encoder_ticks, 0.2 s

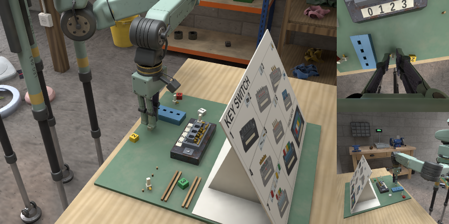R joints -32 105 83 122 74 88 -79, 571 -204 54, 0 0 -100, -19 -98 0, 16. Torso joints 590. Base. Camera 917 -904 642, -31 74 -59, 92 39 -1
1679,3239,2995,3436,2889,3046,1148,16,590,0,0,2048

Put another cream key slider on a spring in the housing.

1680,3232,3010,3442,2904,3036,1145,16,590,0,0,2048
